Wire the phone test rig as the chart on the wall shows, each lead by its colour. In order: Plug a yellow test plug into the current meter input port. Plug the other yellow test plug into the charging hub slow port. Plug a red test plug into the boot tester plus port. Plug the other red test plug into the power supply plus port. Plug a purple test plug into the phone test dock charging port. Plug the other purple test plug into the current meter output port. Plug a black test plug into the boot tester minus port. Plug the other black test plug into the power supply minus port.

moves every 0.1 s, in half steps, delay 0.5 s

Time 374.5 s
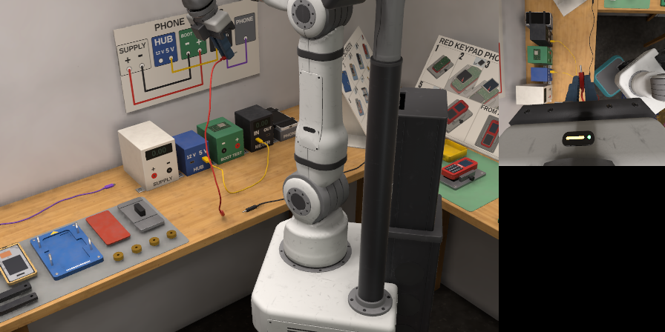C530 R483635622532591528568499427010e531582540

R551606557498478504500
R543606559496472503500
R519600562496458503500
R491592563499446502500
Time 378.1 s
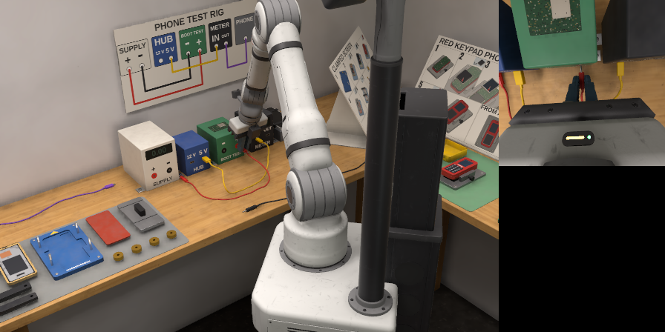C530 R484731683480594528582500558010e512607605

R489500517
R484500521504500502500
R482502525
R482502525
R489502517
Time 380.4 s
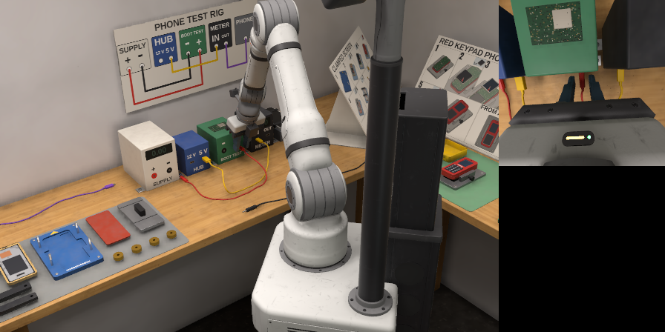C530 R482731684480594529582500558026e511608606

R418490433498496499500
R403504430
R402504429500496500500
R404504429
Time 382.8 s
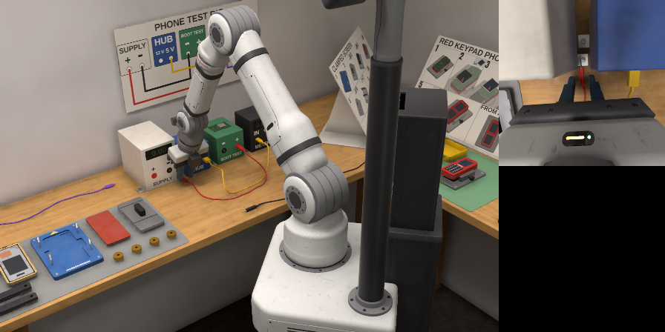C530 R441739655479594527579500561026e487609595

hold
hold
hold
hold
hold
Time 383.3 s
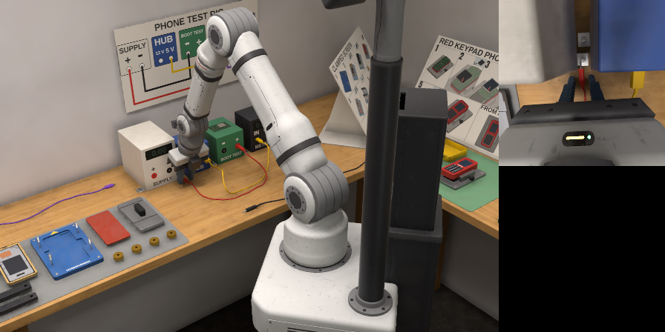C530 R441741655479594527579500561026e486610596

R505488496497500496500
R512468490492500494500
R523442483478500482500
R535422473462500466500
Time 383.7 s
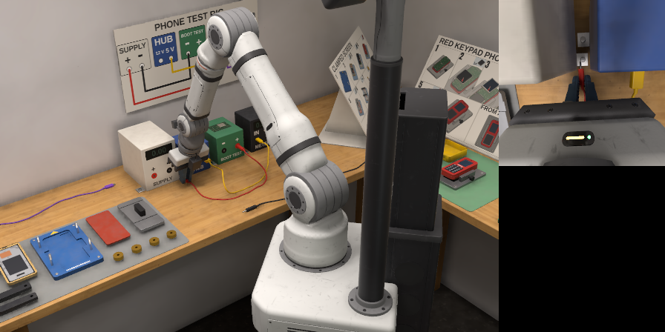C530 R441741655479594527579500561010e486610596

R537406465457500461500
R529398459468502471500
R501424446483502482500
R458476430496502486500
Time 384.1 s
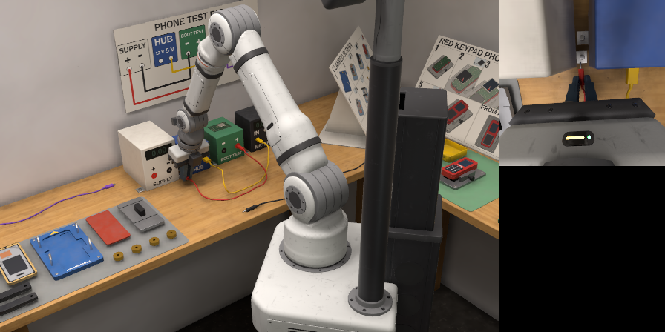C530 R442737653482596523579500561010e487608595

R427522425508504493500
R421540435515504501500
R434544463520502513500
R448550500524500524500
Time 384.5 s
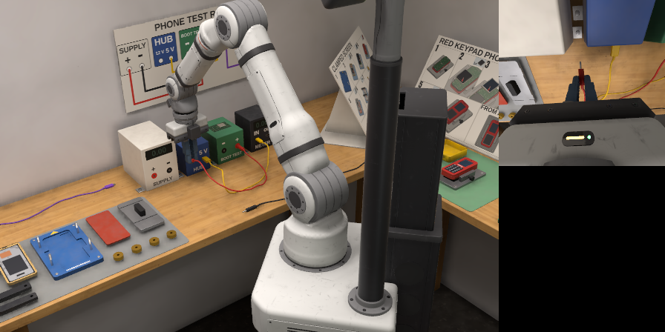C530 R449718646504600499579498561010e491603590

R461548522526500532500
R472536531529500538500
R482522522526500532500
R491508509513500518500
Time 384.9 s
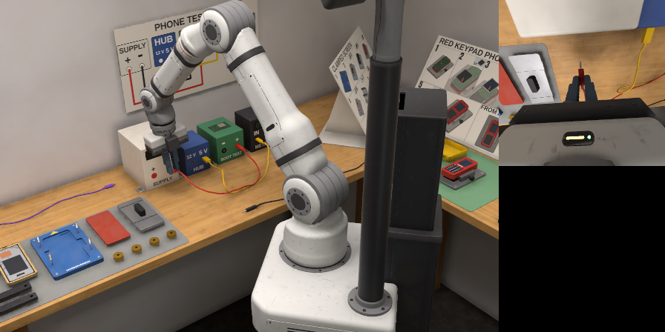C530 R435721632507600506580491559010e485602582

hold
hold
hold
hold
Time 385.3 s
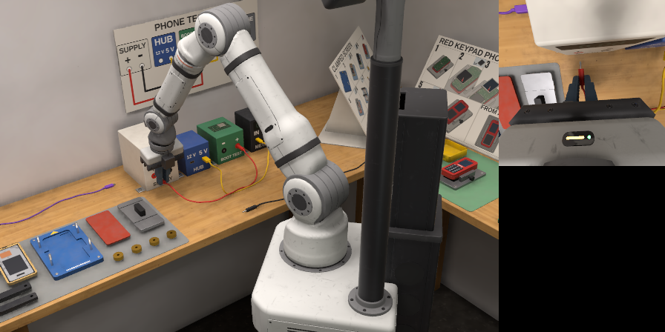C530 R427731636485596525582498558010e482604582

R497500505
R495500509
R495500509
R495500509502500501500
R492500511
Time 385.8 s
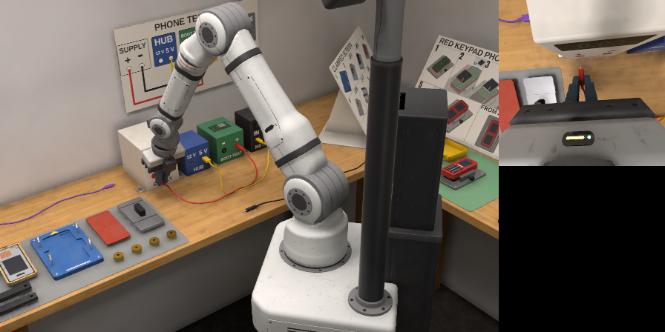C530 R426731637480594528582500558010e482603582

R491500513
R493498510
hold
hold
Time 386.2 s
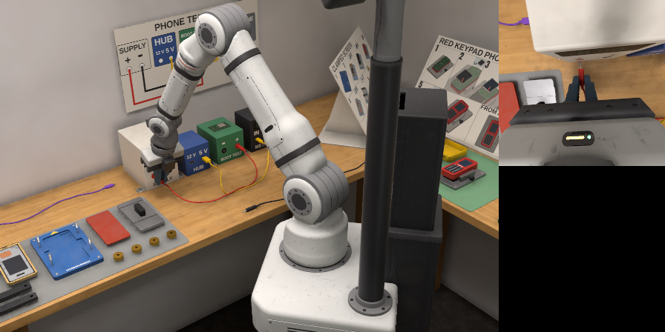C530 R426731638480594528582500558010e482604583

hold
R494500511
R489500517502500501500
R486500522
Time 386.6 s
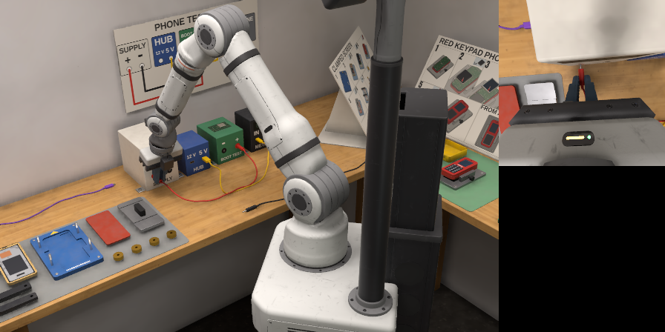C530 R424731640480594528582500558010e481605584

R482500525504500502500
hold
hold
R494500511
R498500504503500504500
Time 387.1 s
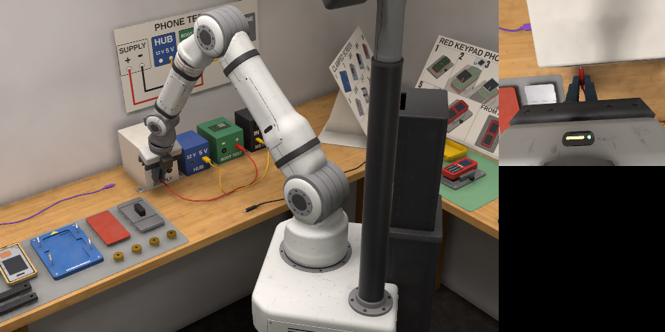C530 R424731641481594528582500558010e481606584

R500500500
R503498499502500501500
hold
hold
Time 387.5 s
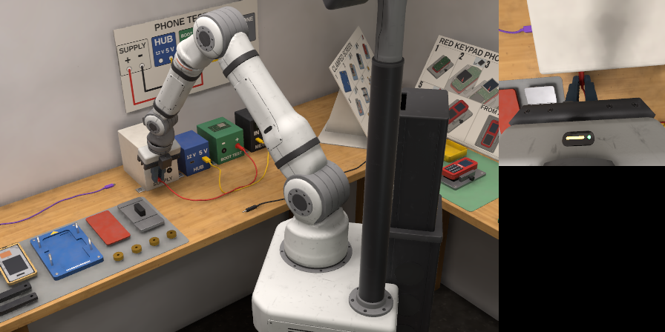C530 R423731641481594528582499558010e480606585

R501498498500500500518
hold
hold
hold
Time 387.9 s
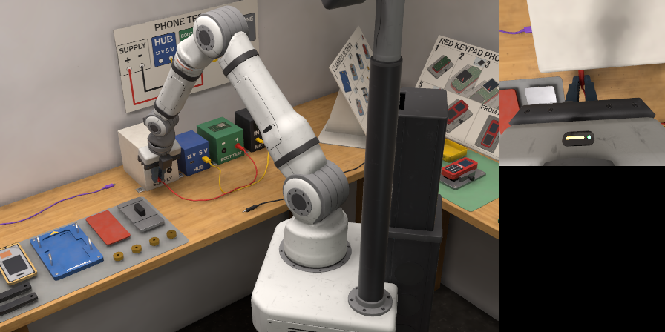C530 R423731641480594529582500558010e480606584

hold
hold
R503496499
R504478497
R505454496
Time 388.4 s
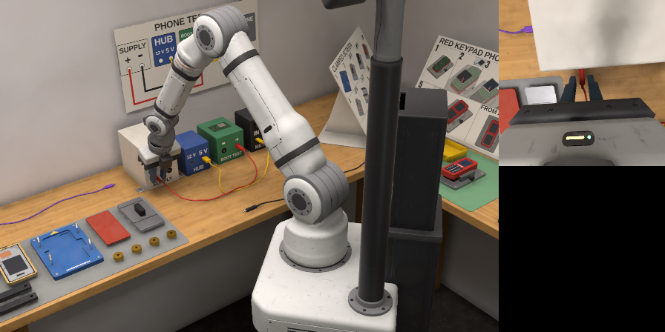C530 R423731641480594529582500558026e480606584

R505424491
R507404488
R508386486
R507384488500504500500
R491404495500520500500
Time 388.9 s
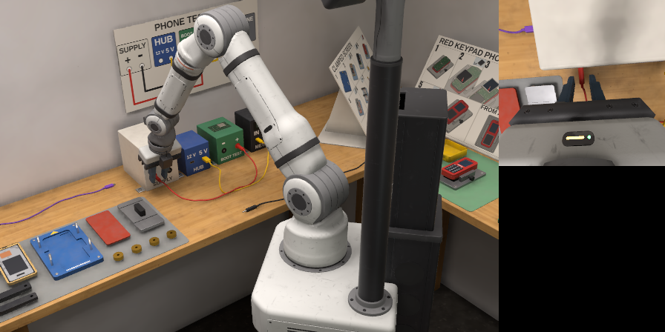C530 R424730641480594528582500558028e481605583

R470436505500538500500
R452470513499550497500
R448494517501556498500
R447504519500560500500
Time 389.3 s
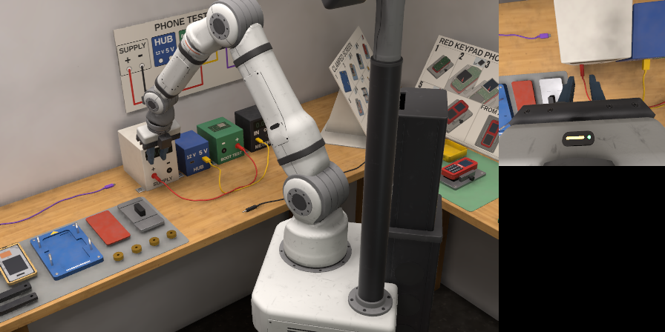C530 R425711639480594529582500558028e490596575

R445504518500560500500
R445504518500560500500
R445504518502560501500
R446504517502560501500
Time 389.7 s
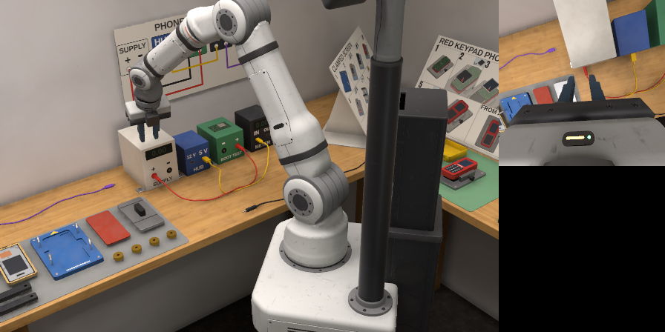C530 R420696639487594532593499538028e491594571

R446502517502558501500
R446504517502558501500
R446504517502560501500
R444504516499560502500
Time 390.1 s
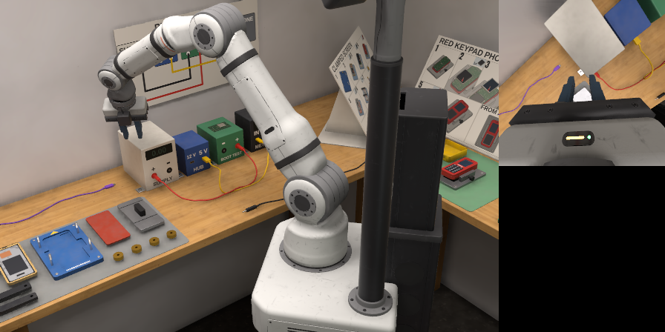C530 R409696643503594534600499495028e478603576

R445508514499558502500
R456534510502546501500
R468566508502534501500
R484584505500518500500
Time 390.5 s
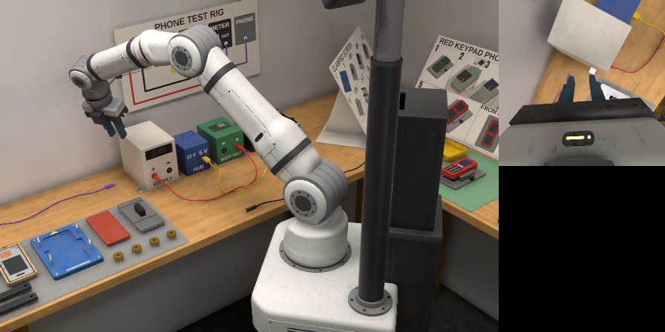C530 R398697646516594531589500454028e464617581

R495588504
R500574500
R500556500
R500530500
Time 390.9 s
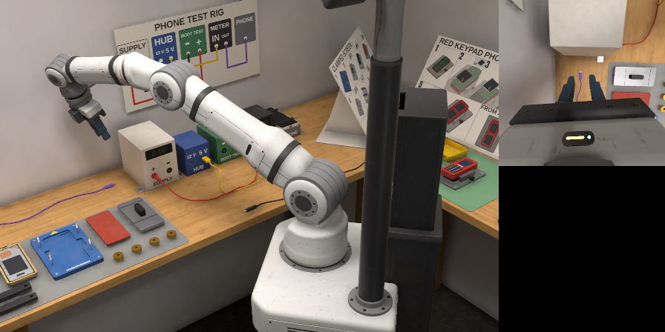C530 R387700649527594522564500423028e451640588

hold
hold
hold
R500516500
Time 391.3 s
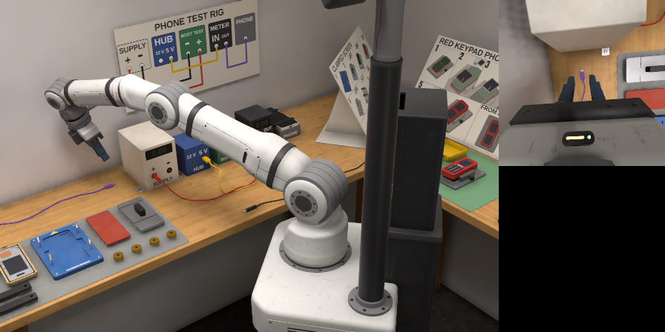C530 R385717649529594519557500418028e447651590

R500534500
R500554500
R500562500
R500562500
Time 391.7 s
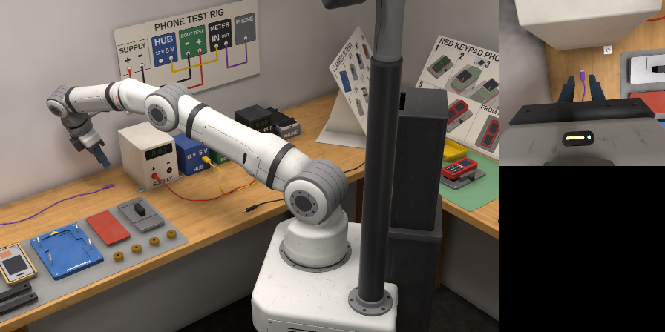C530 R385721649528594520557500418028e447652591

R500554500501500503500
R500540500
R500526500
R500512500
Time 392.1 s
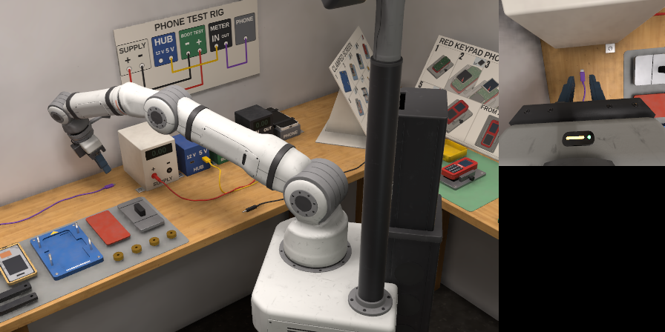C530 R385728649528594520558500418028e446655591

hold
hold
R500500500
R500500500500500500472
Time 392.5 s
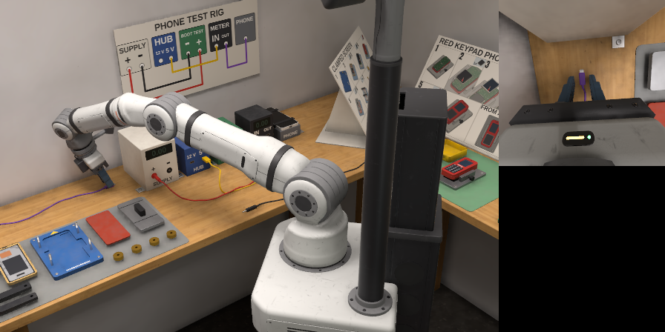C530 R385739649527594520558501418028e445659592

hold
hold
hold
hold
hold
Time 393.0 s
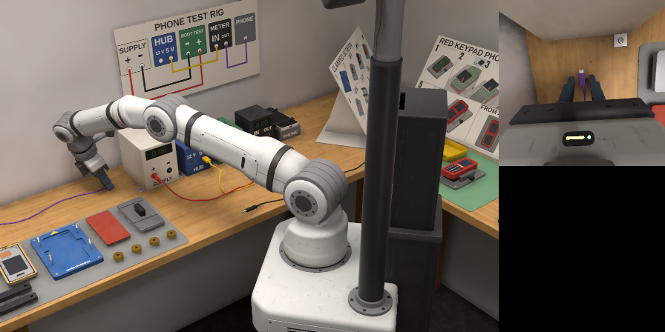C530 R385741649527594520558501418028e445660592

R498494499
R494468494
R489436492
R488400489501498498500
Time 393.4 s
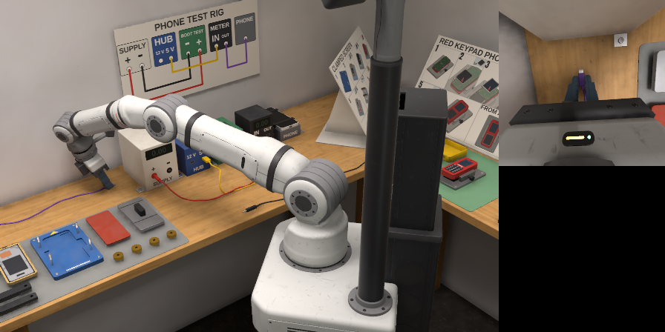C530 R385741649527594520558501418011e445660592

R493376487502494496500
R509354491503486495500
R530344495506480494500
R545342501506474492500
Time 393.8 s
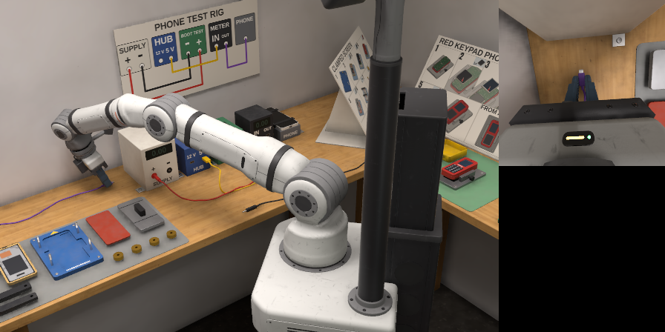C530 R384736649527594520558501418011e445659591

R548342503507472490500
R548346503510474490500
R546352502514476487500
R547356500516478486500
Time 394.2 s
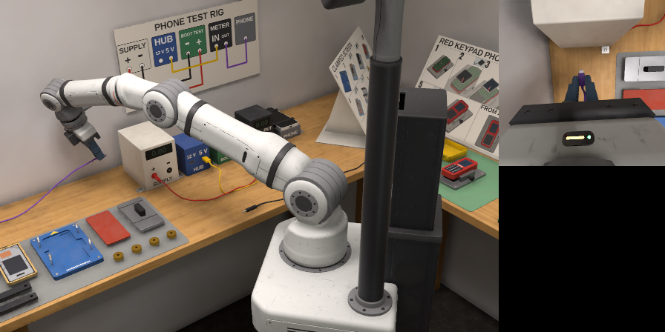C530 R384710647528593524563501422011e447648588

R547358500521480486500
R547358500521480486500
R547364498521480486500
R544386498517482489500
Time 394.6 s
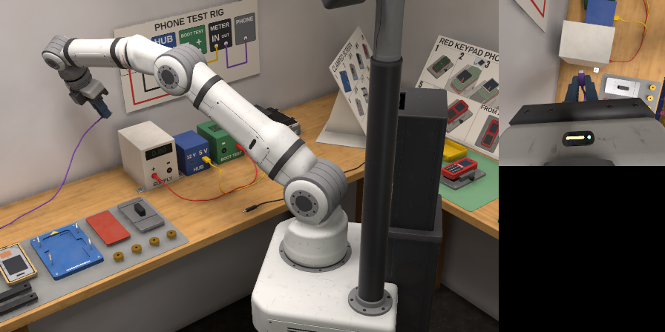C530 R394678647528589535577501436011e457626582

R542412498511486492500
R539434498506488497500
R540446497504490497500
R542452493501490498500
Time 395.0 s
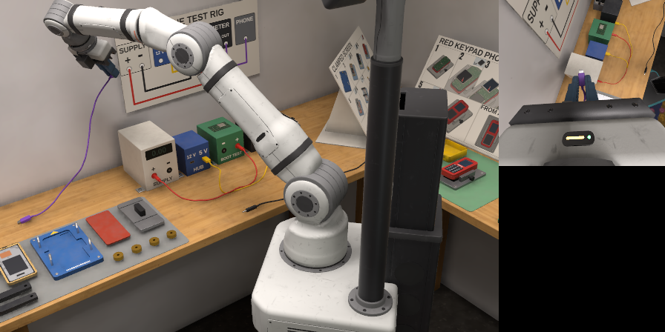C530 R404648647530580551586501448011e467611575

R545456488500490500500
R547462480497494501500
R550466465496498503500
R554474445494504503500
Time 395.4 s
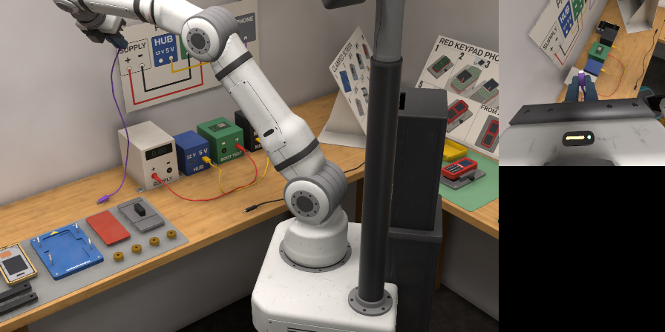C530 R412631647528575560591501458011e476602569

R559482427491510504500
R559486416489514503500
R558490413489516503500
R560492417488516505500
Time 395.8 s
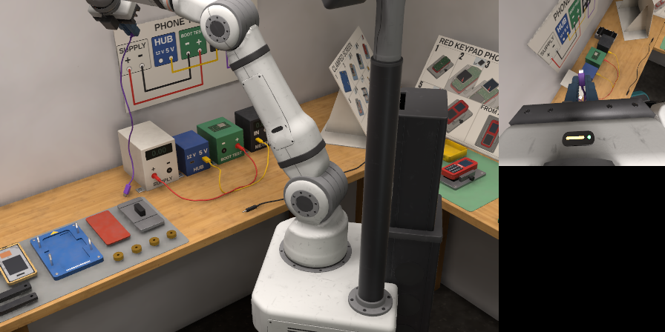C530 R422622643524575561593500463011e487594564

R570492419488518505500
R588494429487522507500
R602498436487528507500
R612500442489530508500
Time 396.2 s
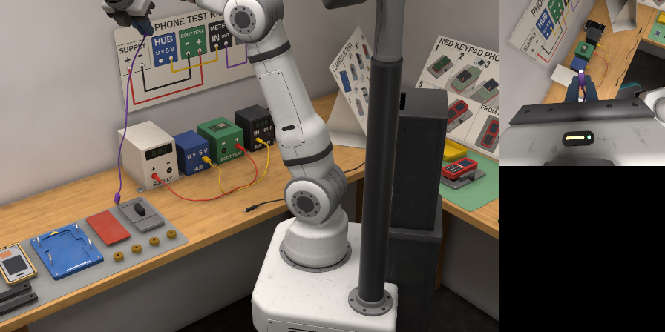C530 R434618628526579556590501457011e499588556

R615502446490530506500
R616508453490530506500
R614520465490526506500
R603554503492512507500
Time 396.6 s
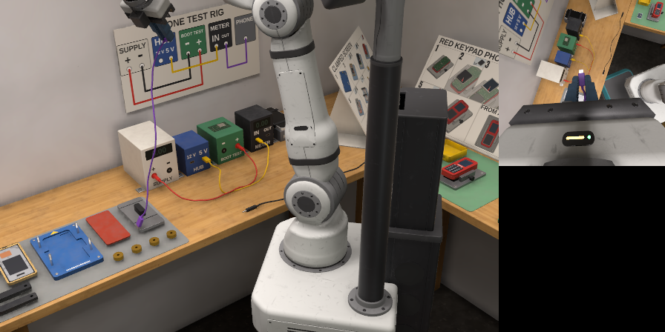C530 R449617612529584545583501445011e513583548

R592590540493498505500
R581614568495490502500
R576624579496484503500
R574626582498482504500
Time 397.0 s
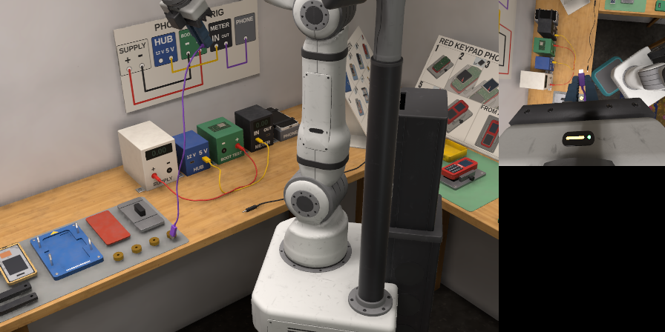C530 R473619602533589533570501429011e532582540

R576626583498482504500
R574626582499480502500
R573628584499480502500
R574628582497482501500
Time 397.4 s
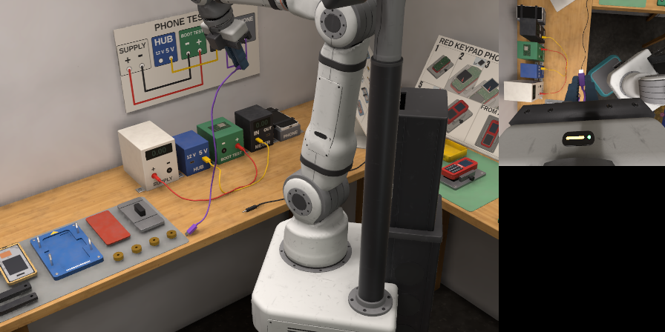C530 R492638610530591528571499429011e542583530

R575628585496482503500
R574626587498480504500
R570622589499476502500
R554606603499462502500
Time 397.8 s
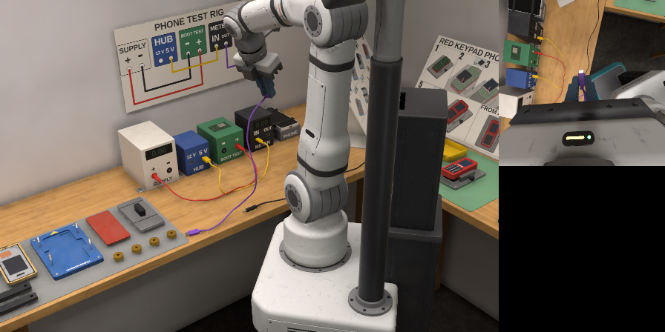C530 R508664627524592530580499439011e536583529

R534584623500446500500
R520562628500436500500
R510548626501434498500
R505542623503432499500
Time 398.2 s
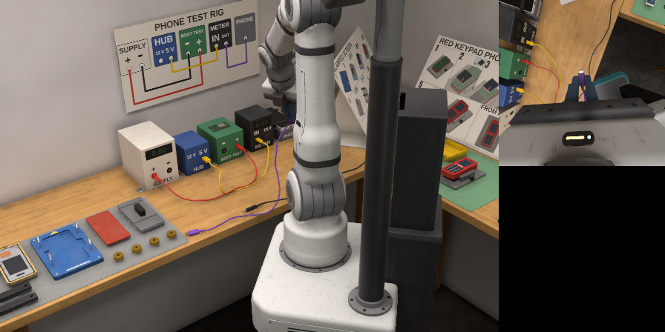C530 R523690644517594530587500450011e528582548

R503542622502430501500
R504544624502430501500
R502548628502430501500
R495552615502440501500
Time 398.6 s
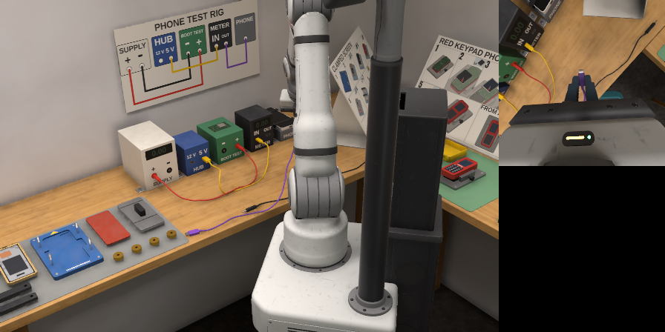C530 R530707668505594533599500486011e528588576

R486558594502458501500
R480556567503476499500
R478550545
R484536526
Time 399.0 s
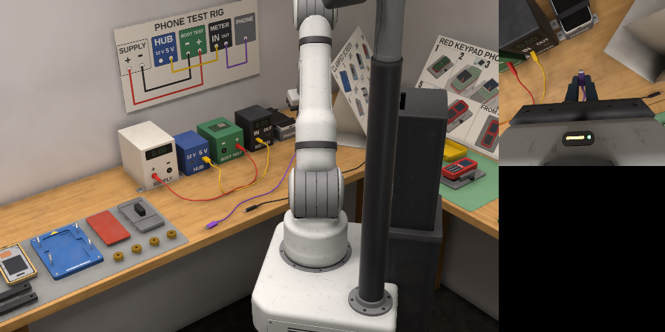C530 R531715692489594532594500534011e532600598

R492516511
hold
hold
hold
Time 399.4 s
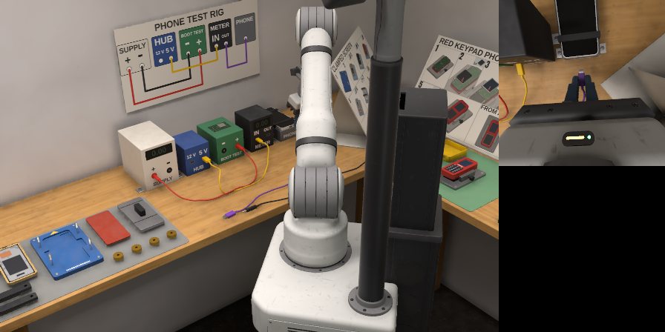C530 R529727710481594528582500557011e535616617

R497504505
R494504511499498502500
R492504511
R494502508
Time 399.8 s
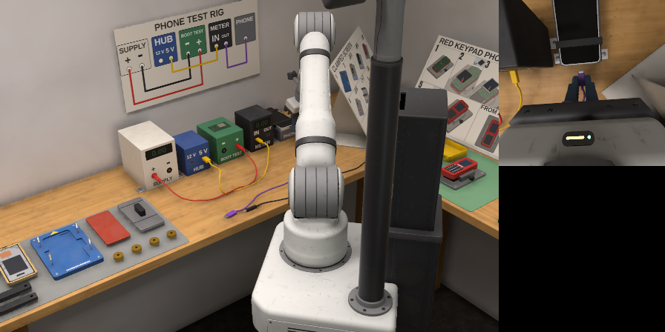C530 R527730712481594528582499557011e534620620

R493500510
R492500511
R493500510
hold
hold
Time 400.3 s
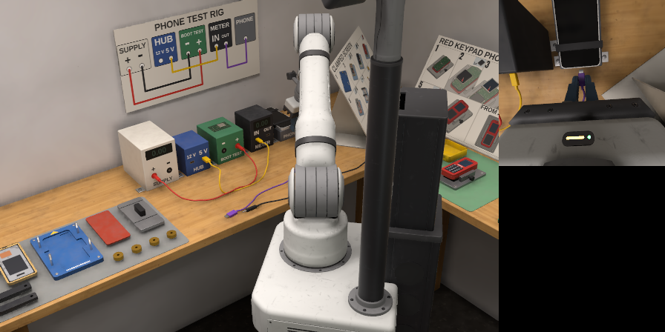C530 R526730714480594528581500558011e534622621

R487500516504500502500
R483502523
R484502521505500503500
hold
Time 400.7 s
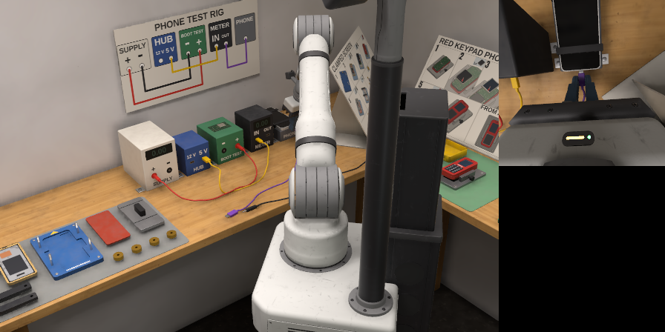C530 R526730714480594527581501558011e533623622

R493500510504500500500
R496500503503500499500
R500500500
R501500498
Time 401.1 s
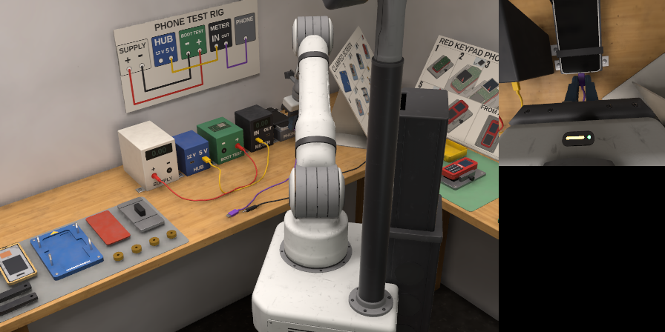C530 R525730715480594527581501558011e533624623

R501500498500500500500
hold
hold
R501500498498500499519
